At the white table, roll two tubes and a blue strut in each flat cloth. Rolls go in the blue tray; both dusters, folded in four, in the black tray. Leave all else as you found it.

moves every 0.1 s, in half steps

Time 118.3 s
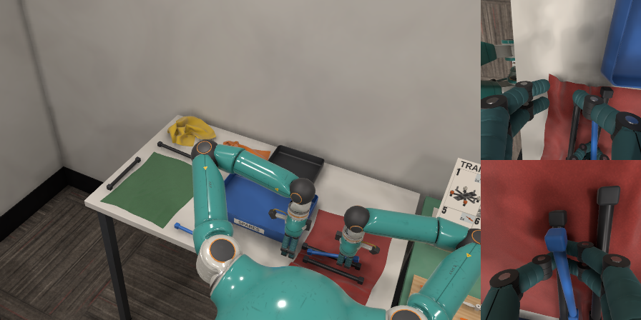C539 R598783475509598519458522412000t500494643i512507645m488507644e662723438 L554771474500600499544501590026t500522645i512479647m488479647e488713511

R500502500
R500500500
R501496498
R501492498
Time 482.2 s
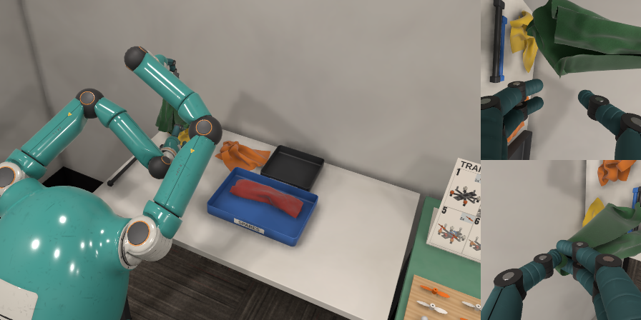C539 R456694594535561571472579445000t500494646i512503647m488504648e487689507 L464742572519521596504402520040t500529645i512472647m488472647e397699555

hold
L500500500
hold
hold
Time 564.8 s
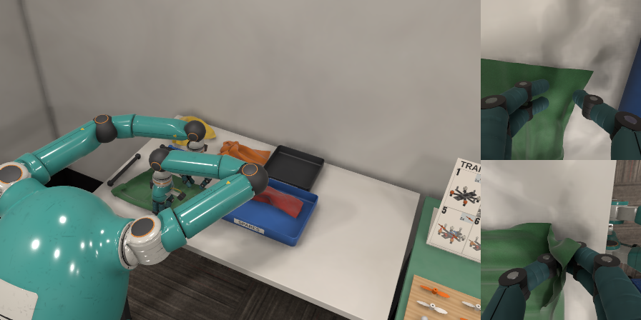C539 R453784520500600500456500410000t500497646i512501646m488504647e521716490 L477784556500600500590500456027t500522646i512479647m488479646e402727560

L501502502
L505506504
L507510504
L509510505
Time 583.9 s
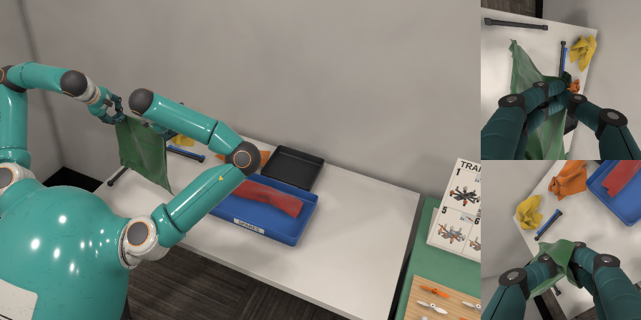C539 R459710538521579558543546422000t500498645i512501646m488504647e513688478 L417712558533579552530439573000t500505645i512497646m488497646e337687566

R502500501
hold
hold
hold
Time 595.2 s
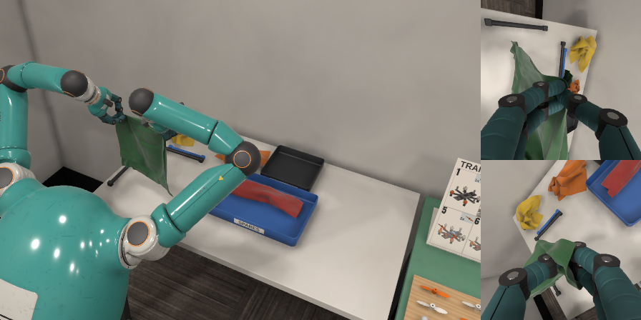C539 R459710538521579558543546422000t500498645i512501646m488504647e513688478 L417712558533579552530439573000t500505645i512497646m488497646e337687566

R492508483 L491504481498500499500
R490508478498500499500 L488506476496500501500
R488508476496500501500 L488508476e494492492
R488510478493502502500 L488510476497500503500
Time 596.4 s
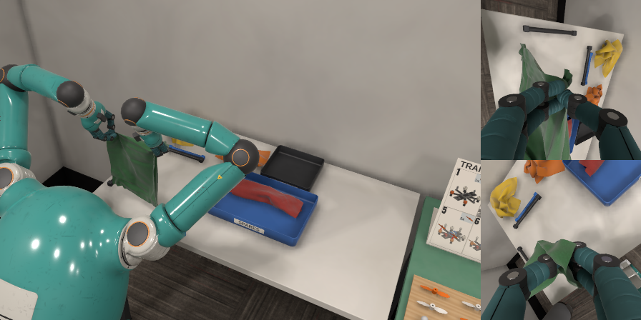C539 R453720527519587546539536416000t500498645i512501646m488504647e512687479 L412722546525587542536451579000t500505645i512497646m488497646e338686565

R501532502486500504500 L503530503489502509500
R502536507484502504500 L505534505488500511500
R504538509482502503500 L504538507488500513500
R506538510484502504500 L504538509487500511500
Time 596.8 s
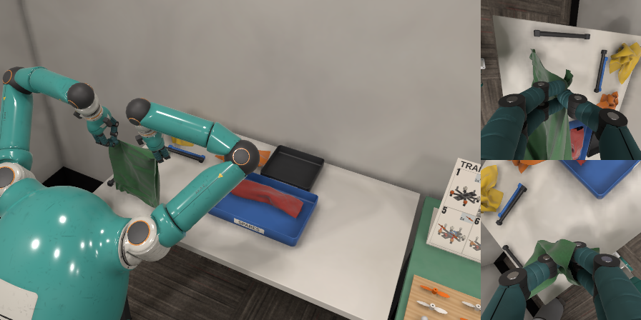C539 R454728528516592535537527411000t500498645i512501646m488504647e512690483 L412729547517592534540461583000t500505645i512497646m488497646e341690568

R506538510486504504500e506514508 L505538512487500509500
R508538515488504505500 L508536517488500507500
R510536522488504507500 L510536522488500505500
R517536530488504507500 L514536531490500506500
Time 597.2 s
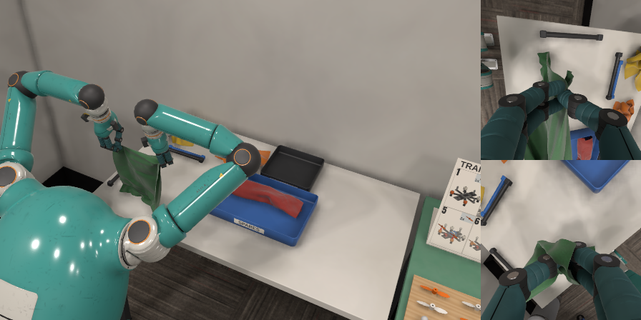C539 R455735531514595527534521408000t500498645i512501646m488504647e514695485 L414736549513595527542470586000t500505645i512497646m488497646e342695571

R519536537490504506500 L517536536490500506500e502522513
R520536539492504506500 L520534541490500506500
R521536541492504506500 L521534543491500504500
R521538543492504506500 L521536543491500504500
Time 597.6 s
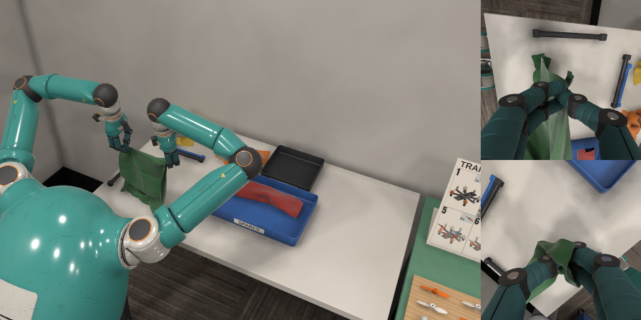C539 R460744540509598519530515406000t500498645i512501646m488504647e515700488 L418745559509598519543479588000t500505645i512497646m488497646e344700574

R520536541493504504500 L519536543491500504500
R520538539493506504500 L518536540493500504500
R521538537493506504500 L518538538493498502500
R519538537493504504500e498518514 L518538538493498502500
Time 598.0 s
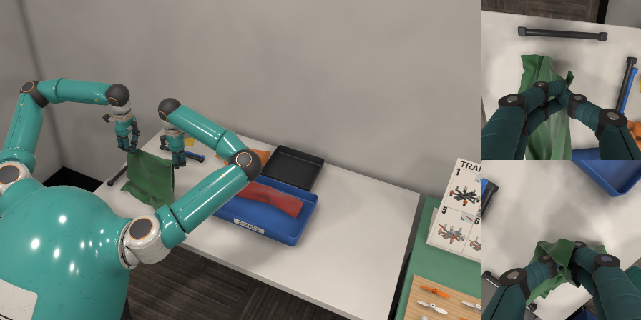C539 R463751548507599513526511404000t500498645i512501646m488504647e515706493 L422752566506599513543485589000t500505645i512497646m488497646e346707577

R518540538493504502500 L518538538493500502500
R518538538495504503500 L518538538495500503500
R519538537495504503500 L518538538495500503500
R519538535495504503500 L517538536495500503500
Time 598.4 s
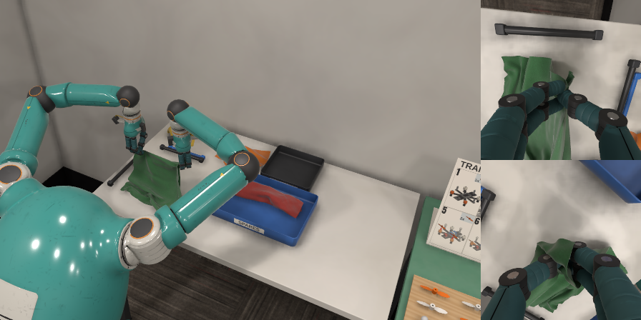C539 R468760557504600507523506403000t500498645i512501646m488504647e514711497 L426762575504600508543491590000t500505645i512497646m488497646e349712578

R517536534495504503500 L515536535495500503500
R517534534497504503500 L515534535495500503500
R517534534498504501500t500525484 L515532535496500501500e518514503
R516532532496504501500 L516530532496500501500e514512502
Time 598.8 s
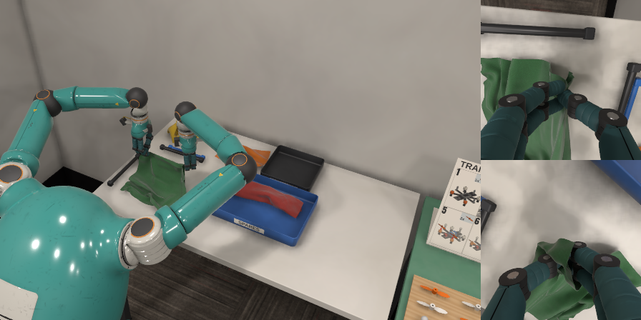C539 R471768564502600504520504402000t500498645i512501646m488504647e513716501 L430769583502600504544496590000t500505645i512497646m488497646e353717579

R516530532496504501500 L514528531498500501500
R515528529498504501500 L514528531498500501500
R515528527498504501500 L515526529498500501500
R513524527498504501500 L513524529498500501500
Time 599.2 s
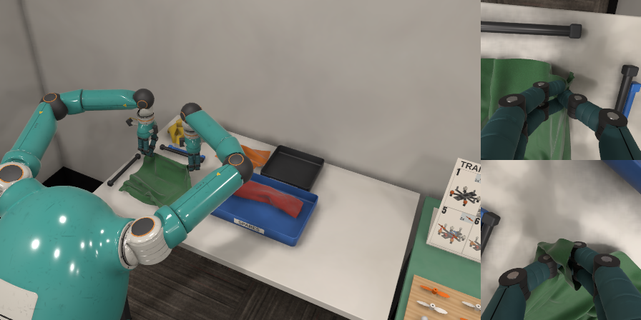C539 R474774570501600501517501401000t500498645i512501646m488504647e511720504 L433775589501600501544498590000t500505645i512497646m488497646e357720580

R513524527498504501500e487508515 L511524526498500501500
R512522522 L510524524
R511520520 L509520519
R508520517 L508518517
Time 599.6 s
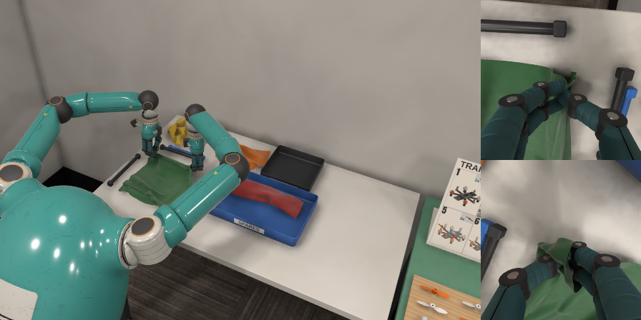C539 R477778575500600500516500401000t500498645i512501646m488504647e509722507 L435779593500600500544500590000t500505645i512497646m488497646e361723580

R506518514 L508516517
R509514513 L506516514
R507514510 L505514512
R506514510 L505512512
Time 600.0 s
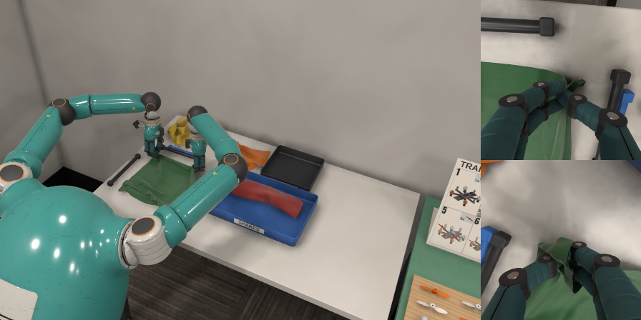C539 R478781578500600501516501401000t500498645i512501646m488504647e507724509 L437783596500600501544499590000t500505645i512497646m488497646e363725580

R504512509 L503512511
R504510507 L504510507
R505508505 L503508505
L501504504
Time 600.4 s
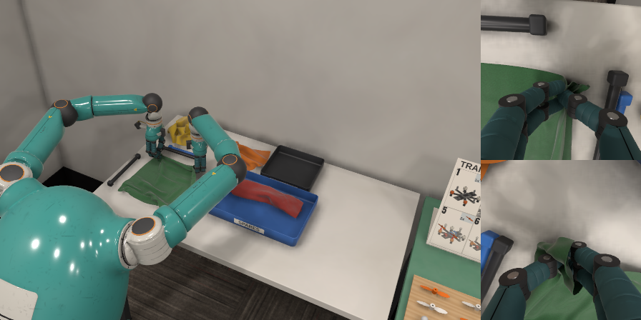C539 R479783580500600501516501401000t500498645i512501646m488504647e507725510 L437785598500600501544499590000t500505645i512497646m488497646e364726580

L499502502
R500500500
hold
hold
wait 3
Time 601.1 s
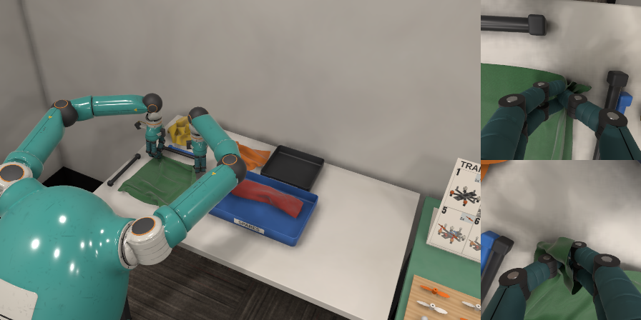C539 R479783580500600501516501401000t500498645i512501646m488504647e507725510 L437785598500600501544499590000t500505645i512497646m488497646e364726580

hold
hold
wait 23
R500502500500502500500 L500502500
R499504498498504499500 L499504498498498501500
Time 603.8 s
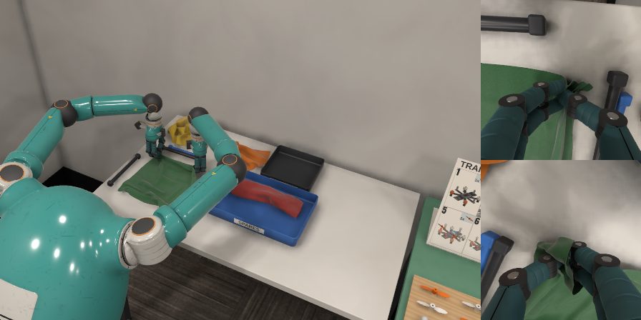C539 R479784580501600501515501401000t500498645i512501646m488504647e507725510 L437785598500600501544499590000t500505645i512497646m488497646e364726580

R497506497498506501500 L499508496
R497508497499506502500 L499508496
R497508497500504500500 L499506498
R499506498500504500500 L501504498
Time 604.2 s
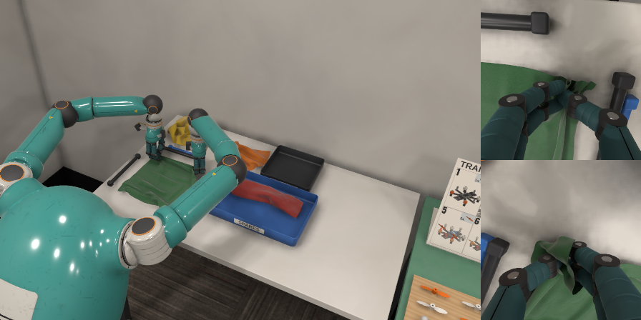C539 R478785579500600500511500401000t500498645i512501646m488504647e507726510 L437786597500600500543500590000t500505645i512497646m488497646e364727580

L501504498
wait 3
R500502500
R500504500 L499502502
R500506500 L499504502
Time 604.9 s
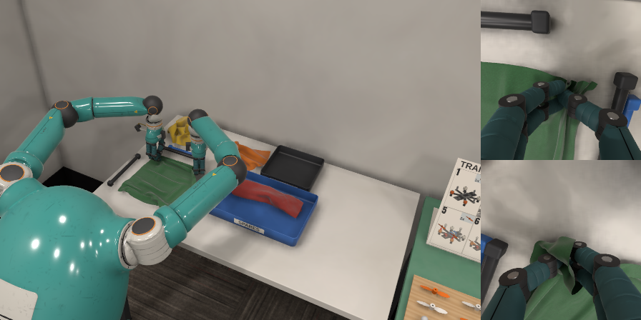C539 R478786579500600500510500401000t500498645i512501646m488504647e507726510 L437787597500600500543500590000t500505645i512497646m488497646e364727580

L500504500
R500506500
hold
hold
R500504500
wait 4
R499504502t500521487i500484491m500482490 L499502502t500479487i500516491m500515491
R499504504t500503495i500500497m500498496 L501502504t500496495i500501497m500500497
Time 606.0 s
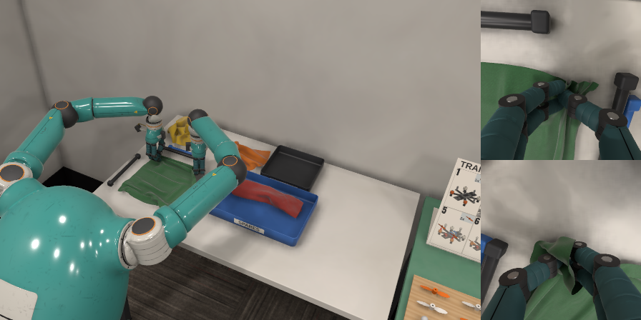C539 R478786579500600500510500401000t500498645i512501646m488504647e507727510 L437787597500600500543500590000t500505645i512497646m488497646e364728580

R498504506t500482500i500513500m500516500 L502502507t500515500i500484500m500483500
R498502506t500476501i500519500m500521500 L503502505t500522501i500480501m500479501
R500500506t500472502i500525501m500523500 L503500505t500524502i500476501m500478501
Rt500479501i500518501m500519500 L503500505t500513501i500487501m500488501
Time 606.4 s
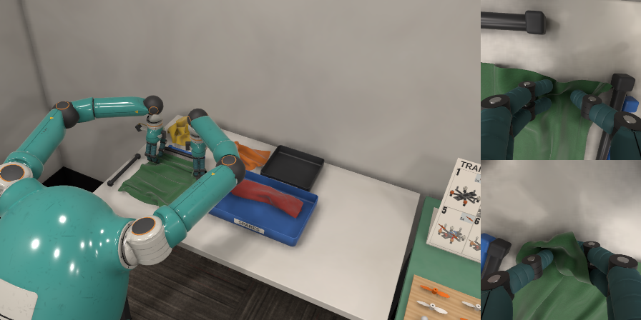C539 R478786580500600500510500401016t500482645i512514646m488517646e506727511 L438788598500600500543501590021t500520645i512483646m488482646e365728580

R501502504t500485500i500509501m500508500 L503500505t500504500i500492500
R498502506t500491500m500501501 L503500505i500499500m500499500
R498502506t500502500i500497500m500497500 L503502503
R498502506t500516497i500490497m500490498 L503502505t500496499i500504499m500503499
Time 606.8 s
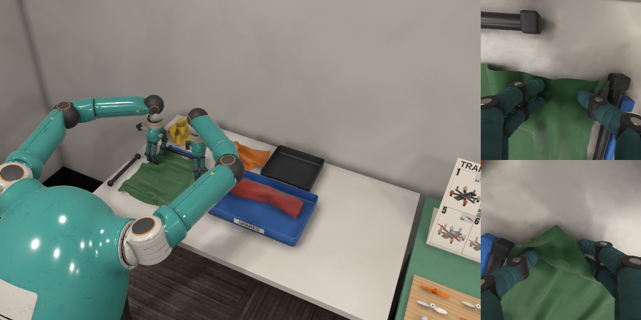C539 R478786581500600500510500401045t500465645i512527647m488528647e505727512 L438787599500600500543500590037t500528645i512473646m488474646e366728579

R500502506t500526494i500483495m500484496 L503502505t500493498i500506499m500505499
R500502506t500526492i500482494m500483495 L503502505i500506499m500505499
R498502506t500514496i500489497m500489497 L503502505
R498502506t500485505i500514504m500511503 L503500505t500499500i500502500m500502500
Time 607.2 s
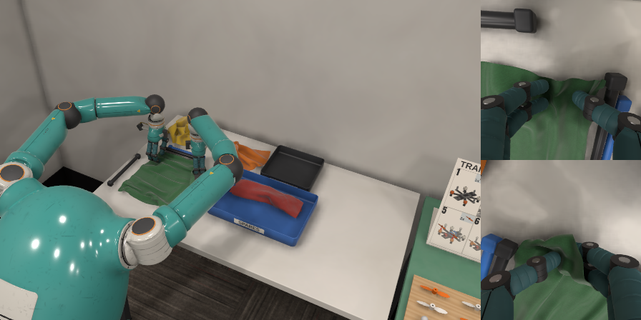C539 R478786582500600500510500401000t500493638i512509641m488511642e504727513 L439788600500600500543501590026t500521643i512479645m488478645e367728579

Rt500480507 L501502504t500501501i500500501
R501502502i500515504 Lm500500501
Rt500491503i500508502m500507502 Lt500502501i500499501m500499501
R500506500t500494502i500505501 Lt500501501
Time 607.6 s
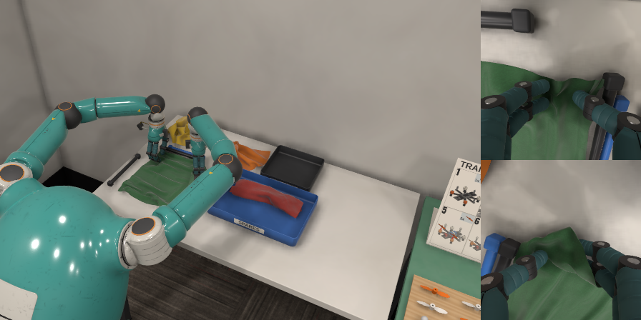C539 R478786583500600500510500401033t500475645i512525646m488525646e504727513 L439788600500600500543500590026t500523644i512479646m488479646e367728579

Rt500494502
Rt500495501
Rt500495501m500502500
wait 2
R509504492 L500498500
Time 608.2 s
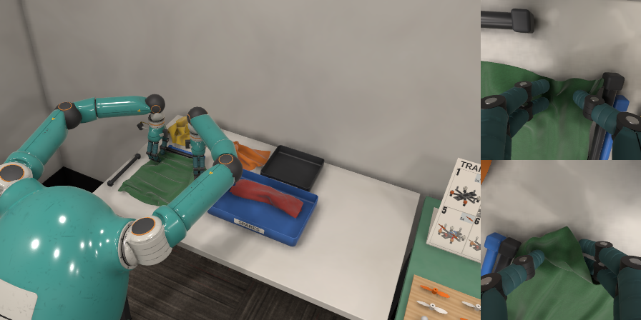C539 R477786583500600501510501401038t500472646i512527647m488527647e504727513 L439788600500600500543500590027t500523645i512479646m488479646e367728579

R516500482 L500492500500502500500
R524496476496502499500i500499500m500499500 L500486500
R525490472498504499500t500501500 L500482500
R521482471500508500500t500502500 L500482500t500501500i500499500m500499500
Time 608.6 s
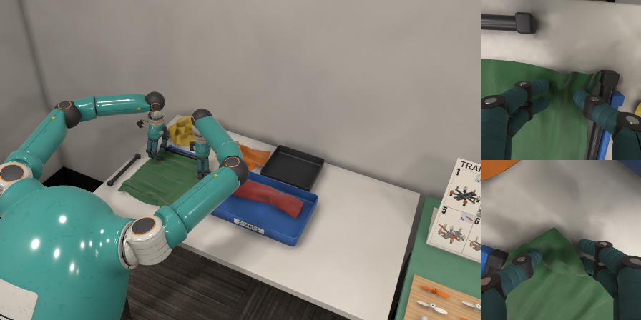C539 R482784577500600500508500400040t500470646i512527647m488526647e508727509 L439785601500600500544500590027t500523645i512478646m488478646e367727579

R515478469500508500500t500503499 L502484499t500502500i500498500m500498500
R509468469498510499500 L508482500i500497500m500497500
R505460468498512499500 L512482501
R499456466500514500500t500501500 L516482502
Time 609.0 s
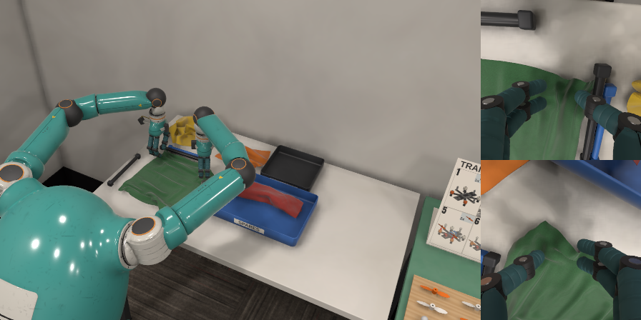C539 R484777570501600499500499400037t500472645i512527647m488526647e513723503 L441781601500600500544500590032t500525645i512476646m488476646e369725578

R493456465500514500500 L520484504
R490462462500514500500e513474477 L524484505
R484474460499514502500e513476475 L524488505
R479482457499514502500 L523494507
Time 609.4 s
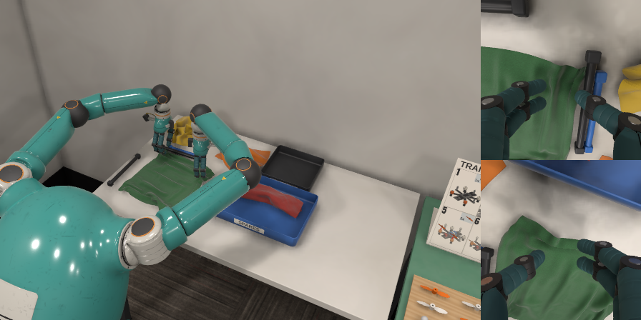C539 R481770562500600500490500401036t500473645i512527647m488526647e516718498 L446778602500600500544500590032t500525645i512475646m488475646e375724577

R474486451498514499500 L523498507
R471488448498514499500 L524500509
R471490448500514500500 L524500509
R469492448500514500500 L526502510
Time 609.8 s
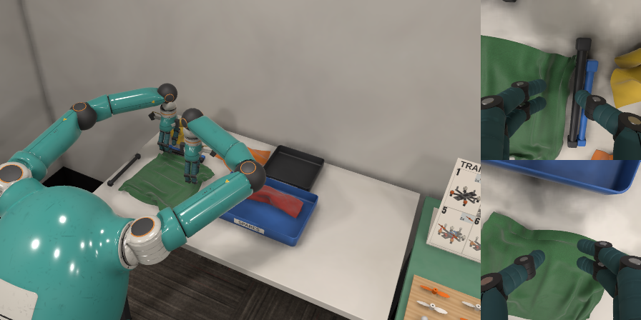C539 R475768551501600500479500402036t500473645i512527647m488526647e519716492 L451778604500600500544500590032t500525645i512475646m488475646e382724574

R469494448499514502500 L526502512
R471496450499514502500e508486479 L524502511501500498500
R474500453498512499500 L522502510
R473502455498512499500 L520502510
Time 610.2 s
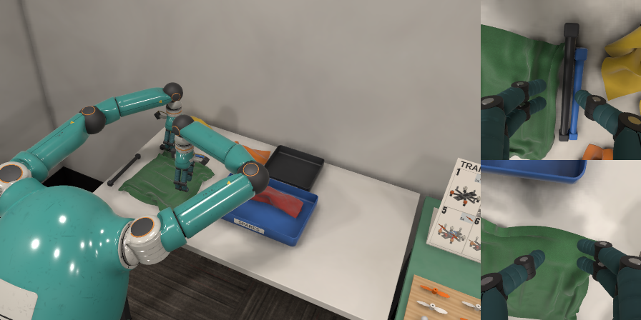C539 R469767540501600499470500405036t500473645i512527647m488526647e521713488 L456778606500600500544500590032t500525645i512475646m488475646e390725569

R473504457499512502500 L518502509
R474506459499512502500 L516502509
R476508462500512500500 L513504506
R478510467500510500500 L511510505
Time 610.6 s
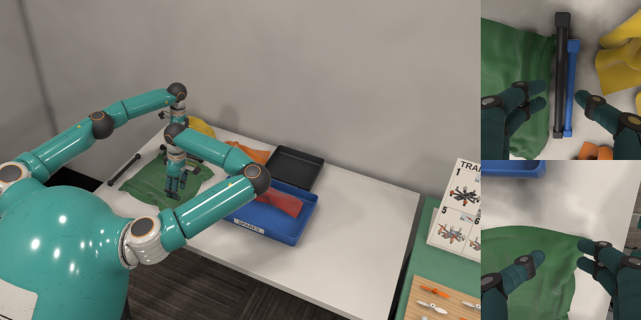C539 R463769531500600500461500408036t500473645i512527647m488526647e522713486 L459779607500600500544500590032t500525645i512475646m488475646e398726564

R479510471498508499500 L509514507500500500500
R480510474498508499500e498490499 L507516504
R484508477500506500500e499492498 L504512501e527510477
R490504485499504502500 L500508500e514506487
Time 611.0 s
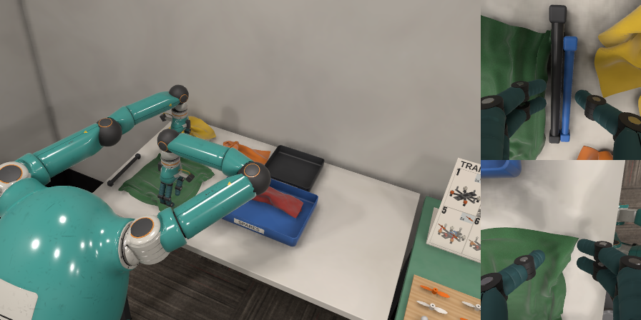C539 R459771526501600499456500410036t500473645i512527647m488526647e522712486 L460782608500600499544500590032t500525645i512475646m488475646e405729558

L500502500
hold
hold
hold
L502504501
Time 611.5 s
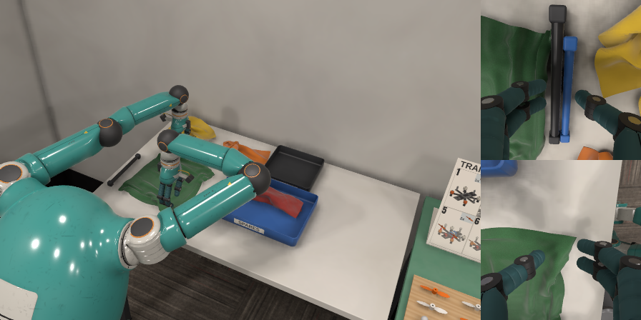C539 R459771526500600499456499410036t500473645i512527647m488526647e522712486 L460782608500600500544500590032t500525645i512475646m488475646e406729557

L501508502t500497500i500502500m500502500
L500512500t500499500
L500514500t500497499i500503499m500503499
L502514501t500501500i500501500m500501500
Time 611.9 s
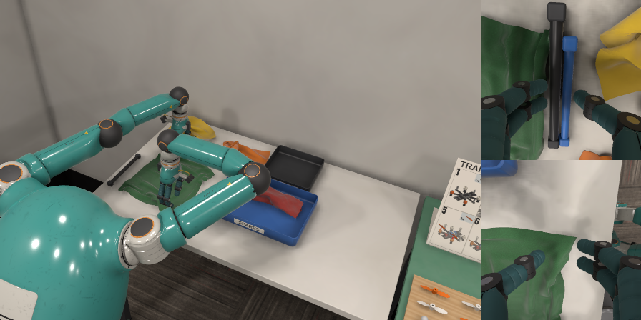C539 R459771526500600499456499410036t500473645i512527647m488526647e522712486 L460784608500600500544500590029t500523645i512477646m488477646e406730557

L502514501
L502514501i500499501m500499501
L501512502e506506493
Le507504491
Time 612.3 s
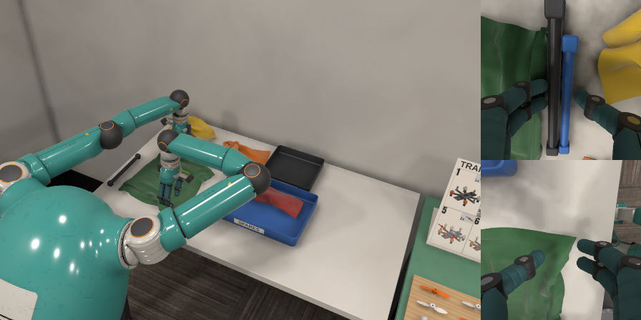C539 R459771526500600499456499410036t500473645i512527647m488526647e522712486 L461787608501600500544500590030t500524645i512477647m488477647e406731557

L500502500
hold
L500500500502498501500
hold
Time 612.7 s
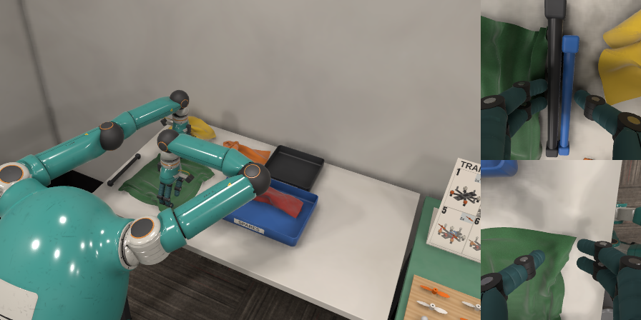C539 R459771526500600499456499410036t500473645i512527647m488526647e522712486 L461787608500600500544500590030t500524645i512477647m488477647e407732556

L500500500
Le497500503
Le491502508
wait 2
Lt500497501i500505500m500505500
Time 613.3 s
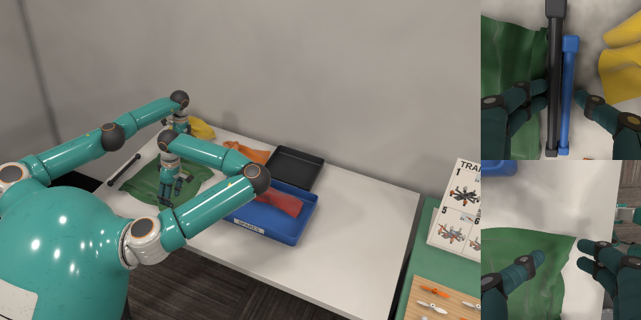C539 R459771526500600499456499410036t500473645i512527647m488526647e522712486 L461787608500600501544499590030t500524645i512477647m488477647e408732555

Lt500496501
Li500506500m500506500
Lt500498499i500502499m500502499
Lt500494498i500505498m500505498
Lt500490497i500508498m500508498
Lt500490497m500508498
